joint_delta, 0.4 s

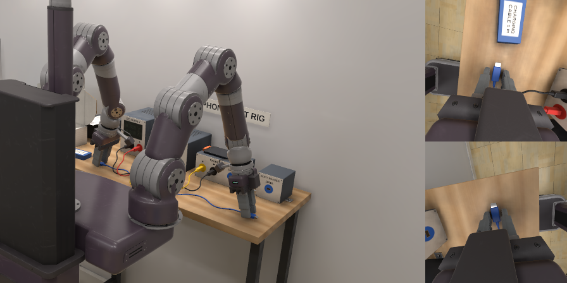R joints 3 22 21 111 -35 27 118, 415 -266 16, 5 -26 -96, -100 -1 -5, 26. L joints 11 25 15 116 -45 24 122, 403 323 17, 5 30 -95, 100 2 6, 29. Torso joints 646. Base. Camera -783 -816 657, 82 48 -31, 53 -84 9

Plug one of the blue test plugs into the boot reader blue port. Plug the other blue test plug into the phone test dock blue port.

R501502501499499499500474 L501502499499501500498471 B500500500
